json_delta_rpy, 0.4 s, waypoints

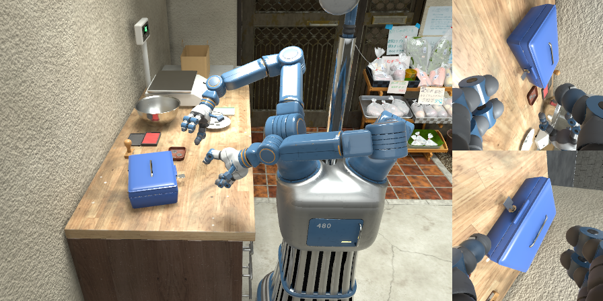R -92 -506 163, 73 -37 -58, 52 -26 82, 75, tips 0 -49 116, 15 48 117, -15 48 117. L 158 -407 164, -33 -77 -54, -11 -54 83, 55, tips 0 40 116, 15 -38 117, -15 -38 118. Camera 1210 -330 853, -86 -4 -51, -3 100 -1

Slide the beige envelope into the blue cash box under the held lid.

{"done": true}
